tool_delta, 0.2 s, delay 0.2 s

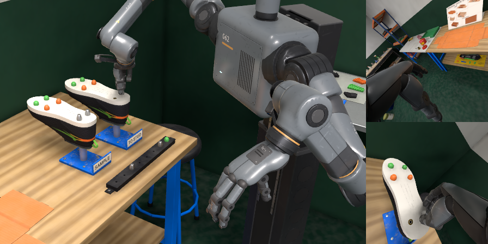R -186 775 1607, -1 100 -1, -10 1 99, 22, tips 17 27 123, 25 66 124, 6 66 125, -13 40 67. L 141 596 751, 0 100 0, 89 0 45, 96, tips 17 13 122, 29 -106 123, 6 -107 125, -18 -107 121. Base. Camera 978, 2 49 87, 100 -5 0

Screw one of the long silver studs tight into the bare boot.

R499497505500500392494t500505500i500496500m500495500r500500500 L500500500500500500500 B500500500
